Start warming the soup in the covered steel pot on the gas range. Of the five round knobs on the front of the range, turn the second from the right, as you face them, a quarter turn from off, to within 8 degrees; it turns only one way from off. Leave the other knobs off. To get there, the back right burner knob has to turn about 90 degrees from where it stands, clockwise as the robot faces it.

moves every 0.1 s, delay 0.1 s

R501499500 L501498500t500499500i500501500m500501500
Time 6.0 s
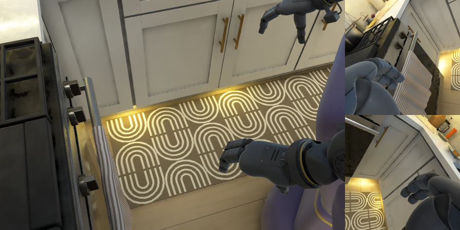C554 R579642422500600500412500548083t517489604i526592607m507592607e625599482 L542627315500600500588500452083t517511604i526408607m507408607e576637253

L496502507498501502500t500489501i500512500m500512500
L489507517495502506500
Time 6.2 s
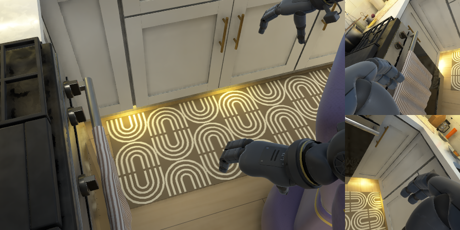C554 R579642421500600500412500548083t517489604i526592607m507592607e625599482 L542627315499600500588500452083t517510605i526409607m507409607e576637253

L481513527492503509500t500486501i500511500m500511500
L474517535490504512500t500487500i500511500m500511500
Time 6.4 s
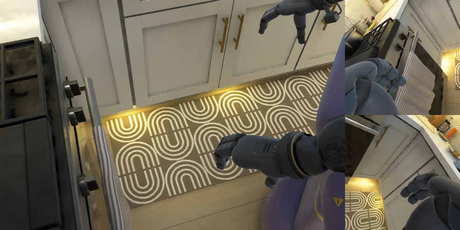C554 R579642421500600500412500548083t517489604i526592607m507592607e625599482 L537630321492599493586504450064t517499606i526420607m507420607e572636256

L471519538488505514500t500488500i500512500m500512500
Re499503501 L471519537488505514500t500496500i500503500m500501500e474490520
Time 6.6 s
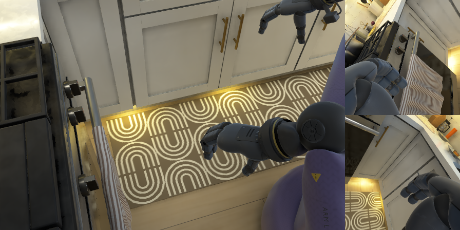C554 R579642421500600500412500548083t517489604i526592607m507592607e625599482 L532634327485598488585507447052t517493606i526425607m507425607e569635258

L472518536488505514500t501487499i500508499m500504499
L471517535488506515500t500496500i500504500
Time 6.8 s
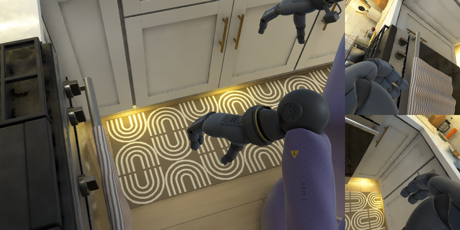C554 R579642421500600500412500548083t517489604i526592607m507592607e625599482 L525638334475595480582510443046t517489606i526428607m507428607e564633262

L472518534488506515500t501487498i500512498m500507499
L472517531488505515500t499504500i500501500m500501500e477492524
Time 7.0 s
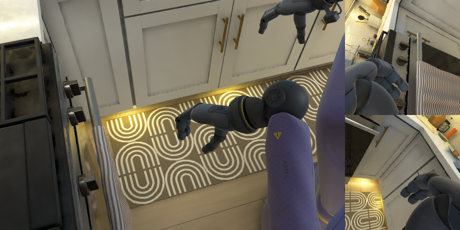C554 R579642421500600500412500548083t517489604i526592607m507592607e625599481 L518642342463589473578513438037t517484605i526432606m507432606e558631267

L473516529488505514500e480490524
L474514528488505514500e480495525
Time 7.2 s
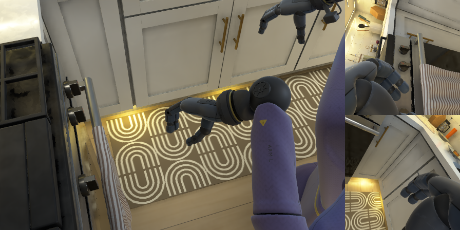C554 R579642421500600500412500548083t517489604i526592607m507592607e625599481 L512646348453582467574515434033t517483605i526434606m507434606e553630272

L474515527488505515500e481496526
L475515525489505514500t500501500e483497527
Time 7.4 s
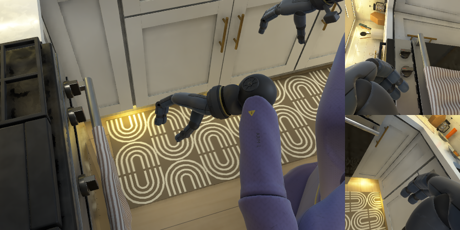C554 R579642421500600500412500548083t517489604i526592607m507592607e625599481 L506649354444573462569517430039t517487605i526432606m507432606e549628278

L475513524488506514500e484500527
L475513522488506514500e486501525
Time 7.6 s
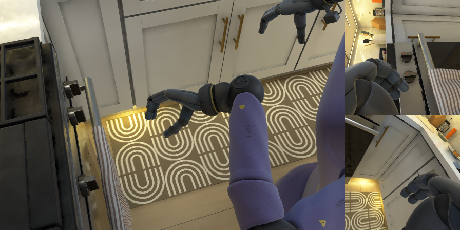C554 R579642421500600500412500548083t517489604i526592607m507592607e625599481 L500653360435563458565518426040t516487605i526432606m507432606e546627283

L476512521488505515500e488495525
R502499500 L477512519488505515500
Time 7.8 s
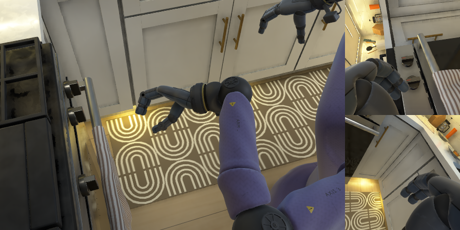C554 R579642421500600500412500548083t517489604i526592607m507592607e625599481 L494655364427552456560517422040t516487605i526432606m507432606e543627289

L477511518488505514500
L477511516488505514500
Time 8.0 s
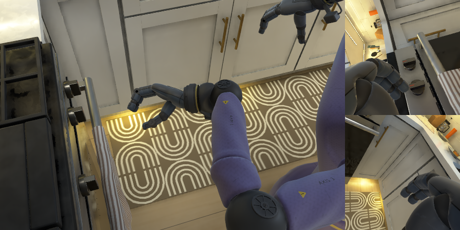C554 R579642422500600500412500548083t517489604i526592607m507592607e625599481 L489658368420539454555516418040t517487605i526432606m507432606e540626294

L478510514488506514500
L479509513488506514500
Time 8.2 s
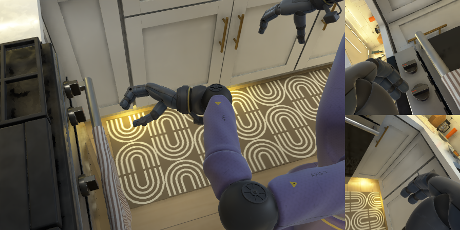C554 R579642422500600500412500548083t517489604i526592607m507592607e625599481 L483660372415527455550514415040t517487605i526432606m507432606e538627299

L479508512488505514500
L479508510488505514500
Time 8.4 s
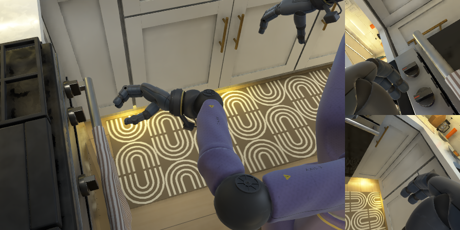C554 R579642422500600500412500548083t517489604i526592607m507592607e625599481 L478662375411514456545512411040t517487605i526432606m507432606e537629303

L479508509488506514500
L480507507488506514500
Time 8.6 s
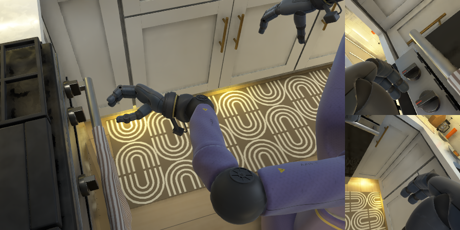C554 R579642422500600500412500548083t517489604i526592607m507592607e625599481 L473664377409500459541508409040t517487605i526432606m507432606e536630306

L483505505490504512500
L488503503492503509500
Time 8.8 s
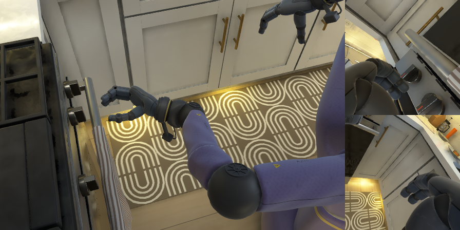C554 R579642422500600500412500548083t517489604i526592607m507592607e625599481 L469665379408487464536504407040t517487605i526432606m507432606e535632309

L493501502495502505500
L498499501498501502500
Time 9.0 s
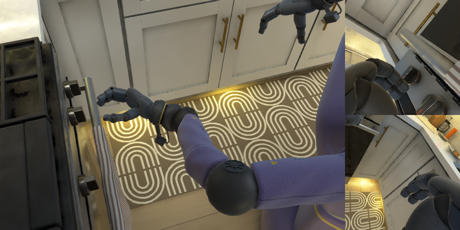C554 R579642422500600500412500548083t517489604i526592607m507592607e625599481 L466666379408480466534501406040t517487605i526432606m507432606e535633311

hold
hold
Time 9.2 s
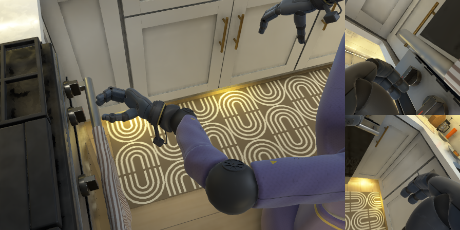C554 R579642422500600500412500548083t517489604i526592607m507592607e625599481 L466666380408479467534501406040t517487605i526432606m507432606e534634311

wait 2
L502497499
L502496499
hold
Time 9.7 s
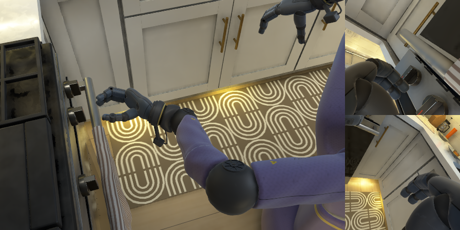C554 R579642422500600500412500548083t517489604i526592607m507592607e625599481 L466666379408479467534501406040t517487605i526432606m507432606e535633311

hold
hold
L495498498t500495500i500505500m500505500
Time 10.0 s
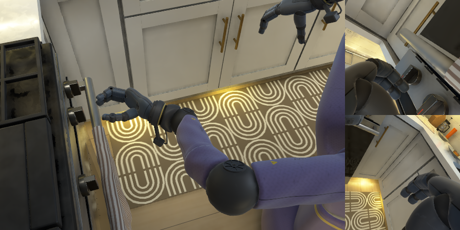C554 R579642422500600500412500548083t517489604i526592607m507592607e625599481 L466666379408479467534501406040t517487605i526432606m507432606e535633311

L488499496
L483499494i500505500m500505500
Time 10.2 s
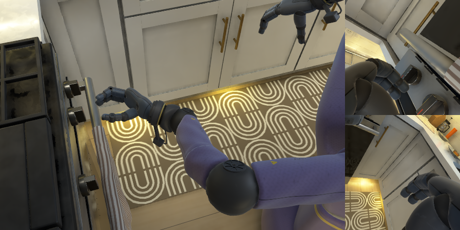C554 R579642422500600500412500548083t517489604i526592607m507592607e625599481 L465666379408479467534501406038t517486605i526433606m507433606e535633311

L482499494t500496500i500505500m500505500
L484498495i500504500m500504500
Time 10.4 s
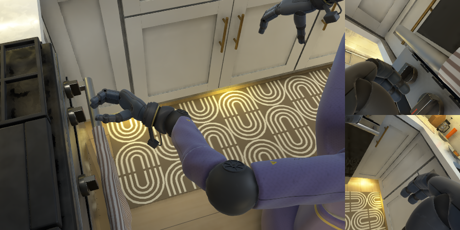C554 R579642422500600500412500548083t517489604i526592607m507592607e625599481 L460666378408479467534501406030t517483605i526437606m507437606e535634311

L487498496t500497500i500504500m500504500
L491498497t500496500i500504500m500504500
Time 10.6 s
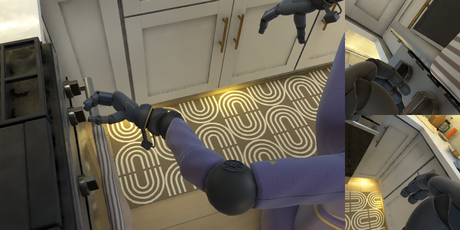C554 R579642422500600500412500548083t517489604i526592607m507592607e625599481 L457666377408479467534501406026t517481605i526440606m507440606e534634311

L495498497t500496500i500504500m500504500
L498498499t500496500i500504500m500504500
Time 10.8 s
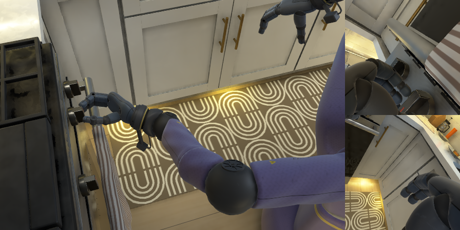C554 R579642422500600500412500548083t517489604i526592607m507592607e625599481 L455666376408479467534501406022t517480605i526442606m507442606e534634312

Lt500496500i500504500m500504500
Lt500496500i500504500m500504500
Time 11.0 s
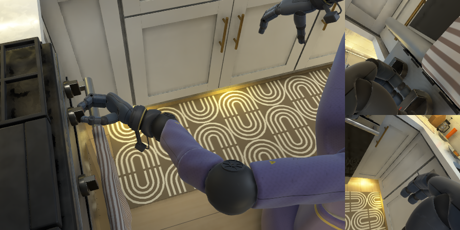C554 R579642422500600500412500548083t517489604i526592607m507592607e625599481 L454666376408479467534501406017t517477605i526445606m507445606e534634312

Lt500496500i500504500m500504500
Lt500496500i500499500m500499500
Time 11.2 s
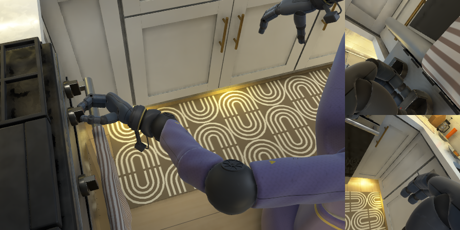C554 R579642422500600500412500548083t517489604i526592607m507592607e625599481 L454666376408479467534501406012t517475606i526447607m507447607e534634312

L501498499499500500500t500494498i500505498m500502499
L501498499494500498500t501484494i500512495m500506497
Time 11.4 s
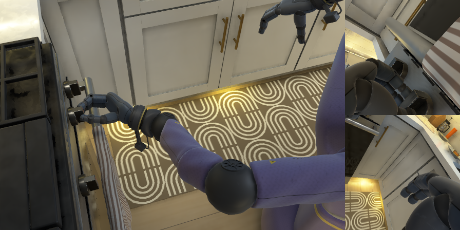C554 R579642422500600500412500548083t517489604i526592607m507592607e625599481 L454666376408479467534500406011t517473606i526446607m507446607e534634312

L501498499488500496500t503476490i500518491m500511496
L502498500484500495500t503476490i500518491m500510496
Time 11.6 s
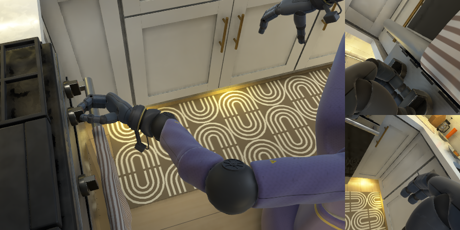C554 R579642422500600500412500548083t517489604i526592607m507592607e625599481 L454666376408479468534494406009t517472605i526447606m507447606e534634312

L502498499483500495500i500518491m500510496
L502498499482500494500
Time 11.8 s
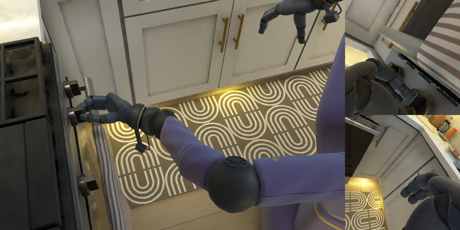C554 R579642422500600500412500548083t517489604i526592607m507592607e625599481 L454666376407479471533481408008t518472605i526448606m507448606e535631311

L502498499482500494500t502477490
L502498499482500494500e501489506
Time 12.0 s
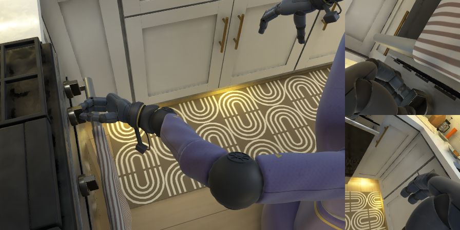C554 R579642422500600500412500548083t517489604i526592607m507592607e625599481 L454666376406479474532468411008t518472605i526448606m507448606e535627311

L502498499482499494500e501493504
L502498499481499494500e500494507
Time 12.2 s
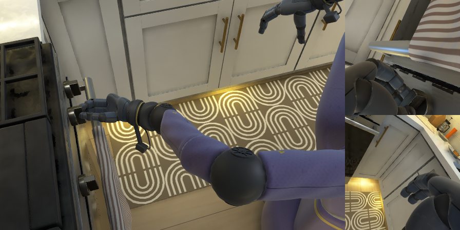C554 R579642422500600500412500548083t517489604i526592607m507592607e625599481 L454666376405480477530452417008t517471605i526447606m507447606e536624312

L502498499481500494500e500495506
L502498499482500495500e500498504
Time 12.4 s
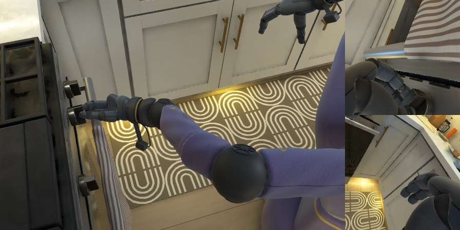C554 R579642422500600500412500548083t517489604i526592607m507592607e625599481 L454666376404481480527440425008t517471605i526447606m507448606e536622313

L502497499482499494500e499501505
L502497498482499494500e499500507
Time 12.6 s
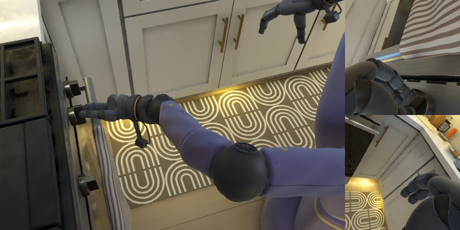C554 R579642422500600500412500548083t517489604i526592607m507592607e625599481 L454666376403481482526432431008t517471605i526447606m507447606e536622313

L502497498482500494500e499500507
L502497498482500495500e499499509
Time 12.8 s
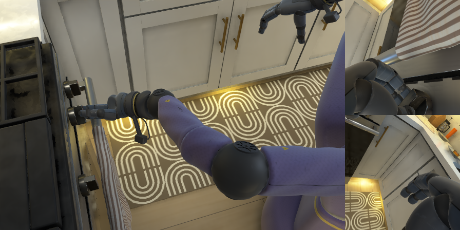C554 R579642422500600500412500548083t517489604i526592607m507592607e625599481 L454666376403483485522423441008t517471605i526447606m507447606e536621313

L502497499481499495500e499501510
L502497499481499494500e498504511
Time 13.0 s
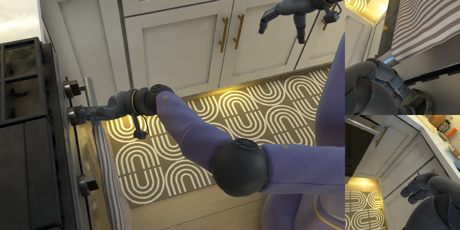C554 R579642422500600500412500548083t517489604i526592607m507592607e625599481 L454666376402485487519415452008t517471605i526447606m507447606e536621314

L503497498481499494500e498504511
L503497498482499495500
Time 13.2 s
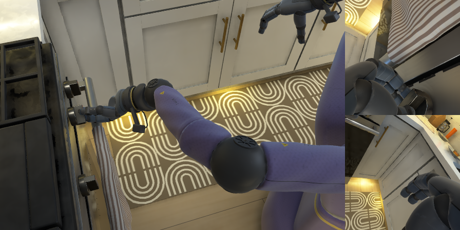C554 R579642422500600500412500548083t517489604i526592607m507592607e625599481 L454666376401488489515408464008t517471605i526447606m507447606e536621316

L503497498482499495500e498501517
L503497498481499494500e497509513
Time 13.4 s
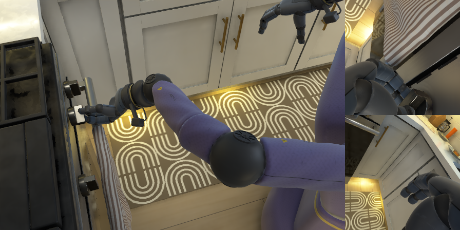C554 R579642422500600500412500548083t517489604i526592607m507592607e625599481 L454666376401490490512404477008t517471605i526447606m507447606e536621318

L503497498482499494500e495517511
L503497498484500495500e495520508
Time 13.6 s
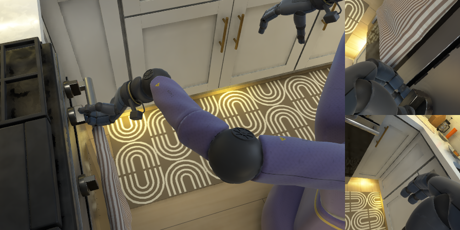C554 R579642422500600500412500548083t517489604i526592607m507592607e625599481 L454666376401493492508401490008t517471605i526447606m507447606e536622320

L503497498488500497500e496518506
L503497498494499499500
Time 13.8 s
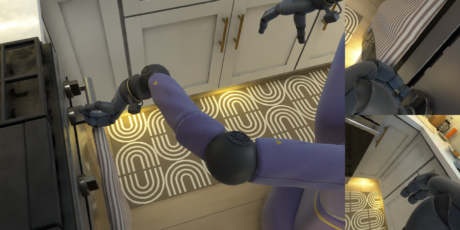C554 R579642422500600500412500548083t517489604i526592607m507592607e625599481 L454666376400496493504400500008t517471605i526447606m507447606e535626321

hold
hold
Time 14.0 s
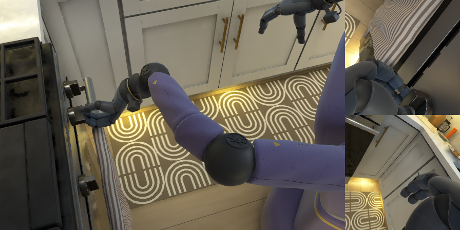C554 R579642422500600500412500548083t517489604i526592607m507592607e625599481 L454666376400496493504400503008t517471605i526447606m507447606e534628322

L504497498t501486495i500512495m500507497
L506497499t500498499i500502499m500501499
L509497500t500502500i500498500m500498500
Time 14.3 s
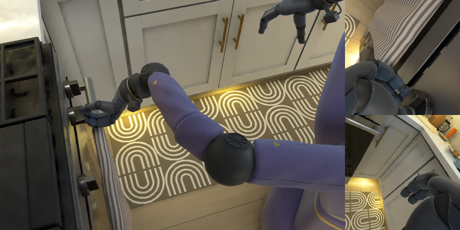C554 R579642422500600500412500548083t517489604i526592607m507592607e625599481 L454666376400496493504400503009t517472605i526447607m507447607e534628322

L514496502t500504500i500497500m500497500
L522495506t500508500i500493499m500493499
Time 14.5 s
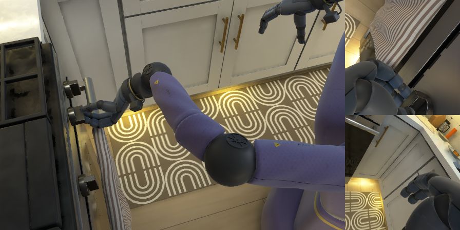C554 R579642421500600500412500548083t517489604i526592607m507592607e625599481 L456666376400496492504400503012t517473605i526445607m507445607e534627321

L529494509t500519501i500481499m500486500
L535493511t500519501i500481500m500485500e501496501
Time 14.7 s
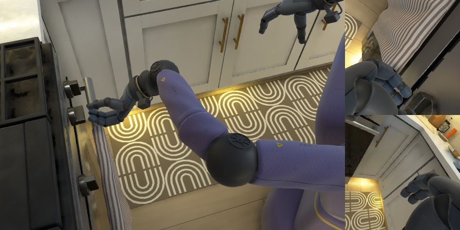C554 R579642421500600500412500548083t517489604i526592607m507592607e625599481 L461665377400496492504400504021t516478605i526441606m507441606e535626321

L537491511i500487500m500487500e501496502
L534489511e501495504
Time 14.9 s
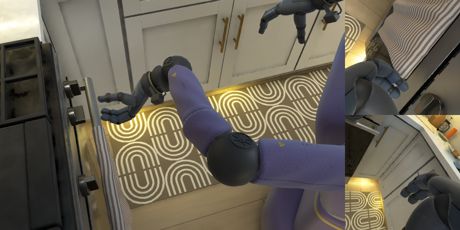C554 R579642422500600500412500548083t517489604i526592607m507592607e625599481 L469664380400496492504400504046t516491606i526428607m507428607e535625320

L529489509e501494506
L517493506e500499505
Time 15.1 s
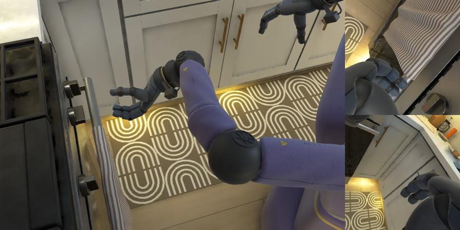C554 R579642422500600500412500548083t517489604i526592607m507592607e625599481 L476662382400496492504400504053t516494606i526425607m507425607e535623320

L506496502e500500504
Le500500503
